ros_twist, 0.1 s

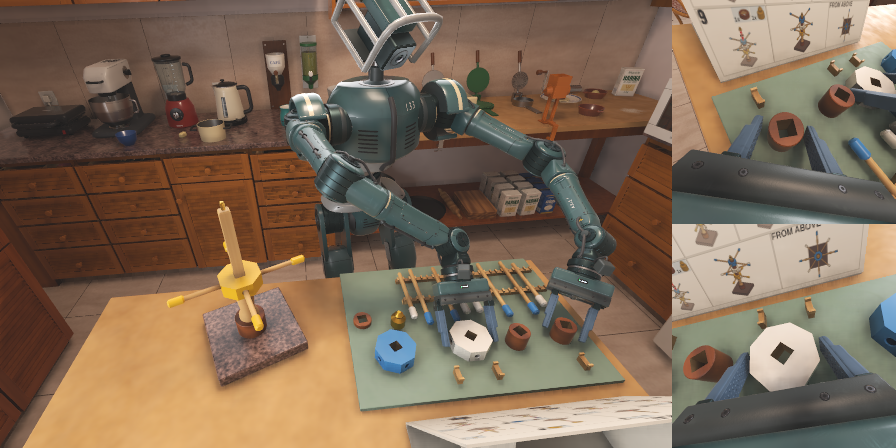R 612 -23 30, 75 -17 -64, -22 -98 0, 94. L 662 177 36, 46 -61 -64, -80 -60 0, 58. Base. Camera 980 -424 655, -79 24 -56, 31 95 -3

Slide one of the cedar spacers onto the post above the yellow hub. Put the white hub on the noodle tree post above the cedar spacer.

right_twist: {linear: {x: 0.001, y: -0.003, z: -0.001}, angular: {x: 0.00, y: 0.00, z: 0.00}}
right_gripper: {position: 0.055}
left_twist: {linear: {x: -0.001, y: 0.000, z: -0.005}, angular: {x: 0.00, y: 0.00, z: 0.00}}
left_gripper: {position: 0.019}
cmd_vel: {linear: {x: 0.000, y: 0.000}, angular: {z: 0.00}}
